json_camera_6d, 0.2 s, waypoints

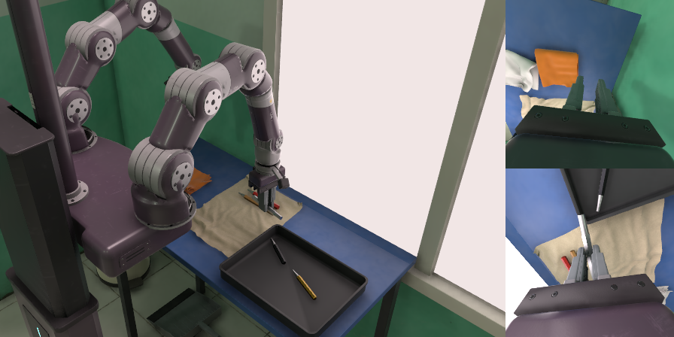R 39 104 1516, -1 82 57, -78 35 -52, 14. L -188 -143 1724, 3 78 62, 68 -47 56, 25. Base. Camera 1041, 1 -82 -58
{"right": {"position": [0.039, 0.104, 1.516], "rotation": [0.625, 0.447, -0.640, -0.781, 0.349, -0.518], "gripper": 0.014}, "left": {"position": [-0.188, -0.143, 1.724], "rotation": [-0.732, -0.408, 0.546, 0.681, -0.474, 0.558], "gripper": 0.025}, "base": [0.000, 0.000, 0.000]}

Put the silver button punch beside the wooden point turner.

{"right": {"position": [0.029, 0.080, 1.551], "rotation": [0.664, 0.436, -0.607, -0.747, 0.377, -0.547], "gripper": 0.007}, "left": {"position": [-0.188, -0.143, 1.724], "rotation": [-0.732, -0.408, 0.546, 0.681, -0.474, 0.559], "gripper": 0.025}, "base": [0.000, 0.000, 0.000]}
